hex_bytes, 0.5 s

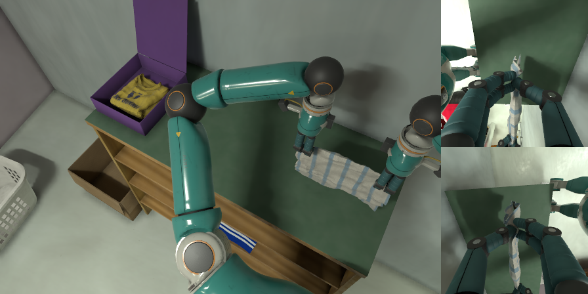R 334 712 365, 0 100 0, -55 0 -84, 0, tips 0 -5 143, 12 6 144, -12 7 145. L 173 712 468, 2 100 0, 54 -1 84, 0, tips 0 4 142, 12 -5 144, -12 -5 144. Base. Camera 1758, -5 83 55, 100 6 0

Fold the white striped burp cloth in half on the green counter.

7F88087DA800800800FFF80080080080080080080080080080A7F27DA800800800FF0800800800800800800800800800800800800
